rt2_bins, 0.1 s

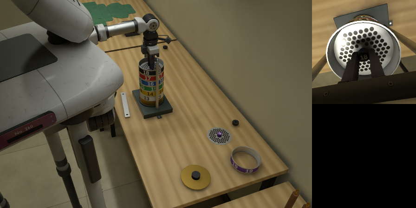R 690 257 248, 0 0 -100, -35 -94 0, 20. Base. Camera -82 -696 1034, 49 58 -65, 76 -64 0

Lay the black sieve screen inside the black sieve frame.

0 128 128 128 128 128 128 255 128 128 128
